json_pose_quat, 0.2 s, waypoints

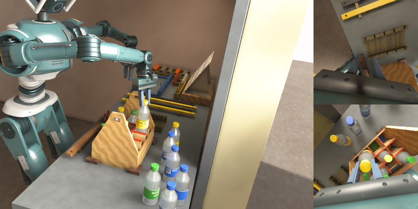R 519 25 1017, 15 -9 -98, -51 -86 0, 29. L 322 360 1005, 0 0 -100, 86 -51 0, 32. Base. Camera 801 -1150 1539, -17 90 -40, 96 24 12
{"right": {"position": [0.519, 0.025, 1.017], "rotation": [0.023, 0.961, -0.263, 0.085], "gripper": 0.029}, "left": {"position": [0.322, 0.360, 1.005], "rotation": [0.002, -0.868, -0.497, 0.000], "gripper": 0.032}, "base": [0.000, 0.000, 0.000]}

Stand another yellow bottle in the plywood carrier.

{"right": {"position": [0.518, 0.026, 0.981], "gripper": 0.023}, "left": {"position": [0.322, 0.360, 1.006]}}
